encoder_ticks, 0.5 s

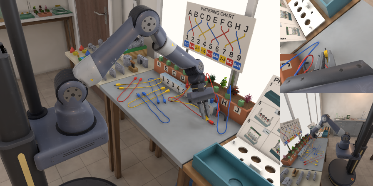R joints 13 57 71 -41 55 -57, 575 -237 877, -4 -53 -84, -94 31 -14, 12. Torso joints 518. Base. Camera -159 -787 1532, 48 70 -53, 83 -55 1
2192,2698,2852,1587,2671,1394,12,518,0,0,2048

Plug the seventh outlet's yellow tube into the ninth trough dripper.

2285,2606,2789,1896,2636,1384,0,518,0,0,2048
